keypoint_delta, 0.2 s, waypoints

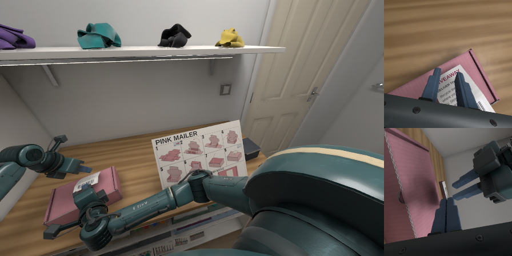R -389 449 263, -71 20 68, -11 -98 17, 0. L -449 445 342, 7 88 47, 99 0 -14, 26. Base. Head -37 34. Camera 586, 0 57 82, 100 0 0

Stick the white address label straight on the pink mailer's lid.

R486499502505499504506508503 L500500500 B500500500
